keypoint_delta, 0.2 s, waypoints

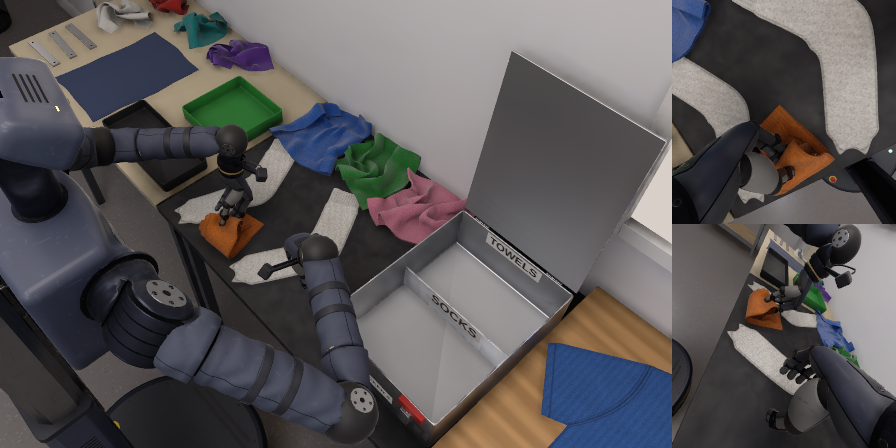R -95 1158 765, 0 100 0, -37 0 93, 53, tips 15 13 124, 21 81 125, 4 81 125, -12 81 122, -27 82 109. L -284 1202 940, -51 67 -54, -46 -74 -49, 3, tips 17 -40 124, 23 -58 126, 4 -57 125, -12 -53 122, -28 -53 109. Base. Camera 2062, -1 79 61, 100 1 0

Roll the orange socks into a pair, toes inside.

R500500500498500504501500496t500500500i500500500m500499500r500500499l500499500 L506512507497492495492487490t502472486i496517493m500508496r499500499l500500500 B500500500
